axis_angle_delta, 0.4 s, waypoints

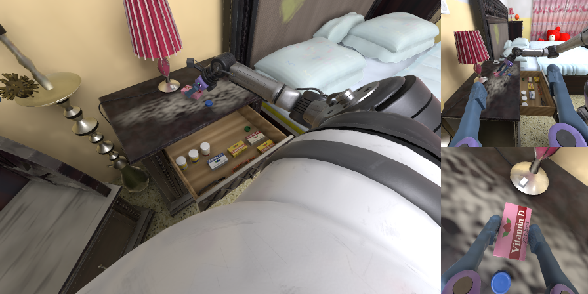R 623 -422 200, 68 20 -70, 28 -96 0, 45. L 546 70 458, -10 -99 -7, -97 8 23, 100. Camera 91 -52 649, 41 -42 -81, -72 -70 0

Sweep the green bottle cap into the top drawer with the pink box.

right position: 0.0 0.0 0.0; gripper: 4.4
left position: 0.0 0.0 0.0
